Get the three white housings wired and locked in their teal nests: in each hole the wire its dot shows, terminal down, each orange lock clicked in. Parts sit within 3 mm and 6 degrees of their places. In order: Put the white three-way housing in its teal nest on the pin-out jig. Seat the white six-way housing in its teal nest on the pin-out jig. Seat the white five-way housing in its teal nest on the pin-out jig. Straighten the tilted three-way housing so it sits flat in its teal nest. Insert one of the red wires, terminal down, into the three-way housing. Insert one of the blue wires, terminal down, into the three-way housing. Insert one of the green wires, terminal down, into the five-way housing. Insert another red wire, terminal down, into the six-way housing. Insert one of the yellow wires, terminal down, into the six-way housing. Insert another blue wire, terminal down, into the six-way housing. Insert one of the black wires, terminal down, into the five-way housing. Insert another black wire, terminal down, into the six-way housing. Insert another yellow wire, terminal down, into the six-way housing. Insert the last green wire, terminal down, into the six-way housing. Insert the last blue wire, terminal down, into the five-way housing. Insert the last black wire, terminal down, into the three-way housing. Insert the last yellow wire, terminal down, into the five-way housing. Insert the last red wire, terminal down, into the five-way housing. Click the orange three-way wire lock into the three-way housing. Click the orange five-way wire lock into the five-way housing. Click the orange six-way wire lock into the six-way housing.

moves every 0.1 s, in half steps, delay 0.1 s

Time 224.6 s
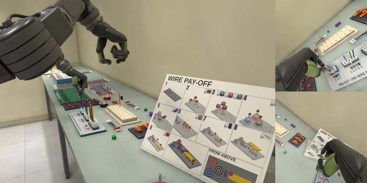C515 R484529436500600499589501545007t517531607i518562608m507544574r490540566l479539560e455508353 L424578550500600499410499457000t515464625i517450625m506456571r490460563l478461557e326520554

L499510498t501496499
L499522498t500499500
L499518498t500501500i500499500
L499508498t500503500i499496501
L499496498t500504500i499494502
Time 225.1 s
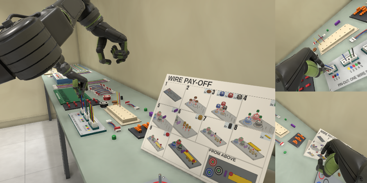C515 R484529436500600499589501545007t517531607i518562608m507544574r490540566l479539560e455508353 L424582550500600498410499457000t515467625i517450625m506456571r490460563l478461557e326521554

L497486499t500509499i498483501m500500502r500500501l500500501
L499470498t500505499i498487500r500500502l500500502
L502460499t500499499i499493499m500500503
L512462504r500500502
L525470509i500501500l501500501
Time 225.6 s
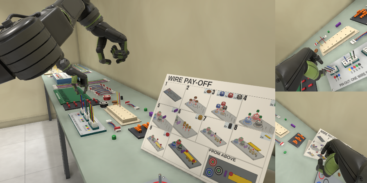C515 R484529436500600499589501545007t517531607i518562608m507544574r490540566l479539560e455508353 L424576551500600499410499457010t515471624i515437626m506456574r491460565l478461558e326520554

L545480521501500497500t500498500
L564490530503500497500e559480497
L584494537503500497500e579478494
L597494542504500494500
L602496543503500492500
